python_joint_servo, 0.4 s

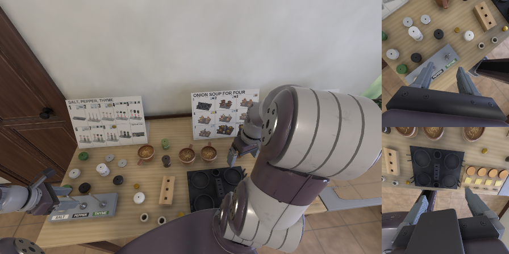R joints 38 -10 12 133 -1 44 -38, 240 -332 1173, 0 -1 -100, 0 -100 1, 94. L joints 36 18 26 107 40 40 45, 384 307 1072, 19 -37 -91, -91 -42 -2, 57. Torso joints 830. Base. Head -22 48. Camera 14 -30 1704, 62 -26 -74, -38 -92 0
right.servo_j([0.667, -0.171, 0.213, 2.327, -0.013, 0.765, -0.658])
right.gripper.move(0.094)
left.servo_j([0.622, 0.310, 0.451, 1.874, 0.700, 0.698, 0.788])
left.gripper.move(0.057)
torso.move(0.830)
base.move(0.000, 0.000, 0.000)
head.move(-0.392, 0.835)

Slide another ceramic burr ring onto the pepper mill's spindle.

right.servo_j([0.668, -0.171, 0.213, 2.327, -0.010, 0.766, -0.661])
left.servo_j([0.435, 0.106, 0.587, 2.105, 0.881, 0.573, 0.636])
base.move(0.000, 0.000, -0.001)
